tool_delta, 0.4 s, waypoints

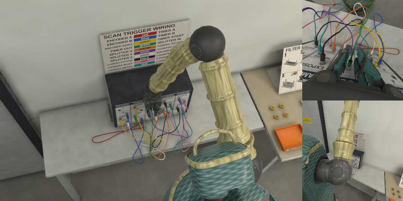R 51 1517 796, -1 100 2, -98 0 -20, 21. Base. Camera 1729, 3 87 49, 100 -3 0

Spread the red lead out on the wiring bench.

R524511461500501497500 B500500500
